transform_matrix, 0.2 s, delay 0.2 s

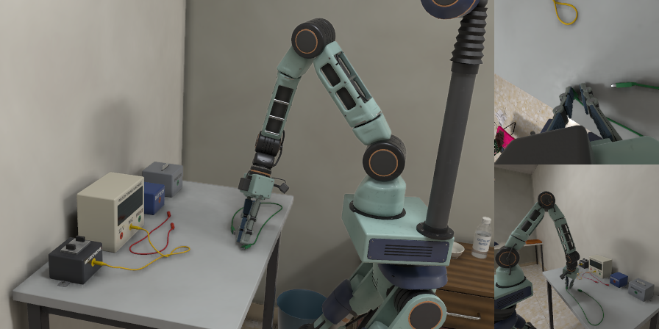R 381 -90 30, 21 37 -91, 36 -89 -28, 19. Base. Camera 451 1368 727, -4 -95 -31, -100 3 6
matrix: 0.909 0.362 0.208 0.381 0.270 -0.890 0.368 -0.090 0.318 -0.278 -0.906 0.030; gripper: 0.019
base: 0.000 0.000 0.000

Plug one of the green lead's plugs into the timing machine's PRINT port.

matrix: 0.882 0.415 0.225 0.370 0.339 -0.888 0.310 -0.075 0.328 -0.197 -0.924 0.030
